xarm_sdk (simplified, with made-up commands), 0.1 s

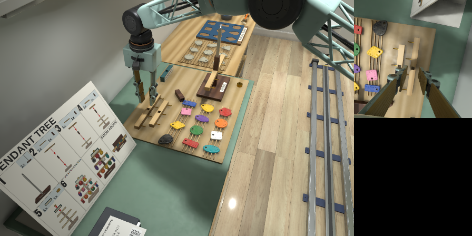R 1076 -37 939, 0 0 -100, 98 21 0, 37. Base. Camera 479 644 1656, 40 -61 -68, -84 -55 0
arm.set_servo_cartesian([1075.6, -37.4, 939.5, 179.9, 0.1, 102.2])
arm.set_gripper_position(176)
base.move(0.0, 0.0, 0.0)

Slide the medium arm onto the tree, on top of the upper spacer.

arm.set_servo_cartesian([1075.9, -37.7, 923.0, 180.0, 0.0, 102.2])
base.move(-0.1, -0.2, 0.0)
